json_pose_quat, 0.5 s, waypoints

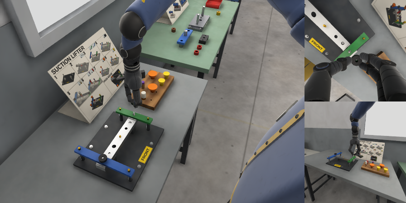R 681 -54 145, 1 -1 -100, 84 -55 2, 20, tips 0 -21 175, 15 21 177, -15 22 177. Base. Camera 180 466 856, 43 -56 -71, -79 -61 0
{"arm": {"position": [0.681, -0.054, 0.145], "rotation": [0.008, 0.880, 0.475, 0.003], "gripper": 0.020, "thumb": [0.000, -0.021, 0.175], "index": [0.015, 0.021, 0.177], "middle": [-0.015, 0.022, 0.177]}, "base": [0.000, 0.000, 0.000]}

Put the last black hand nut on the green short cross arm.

{"arm": {"position": [0.681, -0.054, 0.139], "rotation": [0.008, 0.877, 0.481, 0.001], "gripper": 0.005, "thumb": [0.000, 0.000, 0.166], "index": [0.015, 0.004, 0.171], "middle": [-0.015, 0.005, 0.171]}}
